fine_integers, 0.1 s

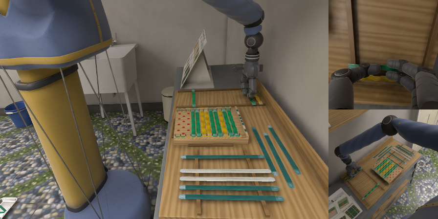R 806 263 26, 1 0 -100, -25 97 -1, 13, tips 0 -18 158, 15 18 160, -15 17 160. Base. Camera 797 -789 499, -34 82 -46, 94 34 -9
80626,26322,2597,-3905,31122,-74,1293,0,-1789,15832,1517,1760,16042,-1517,1748,15985,0,0,0

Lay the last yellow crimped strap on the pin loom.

80554,26331,2375,-3904,31132,-54,1368,0,-1833,15906,1517,1770,16034,-1517,1759,15979,-2,1,3
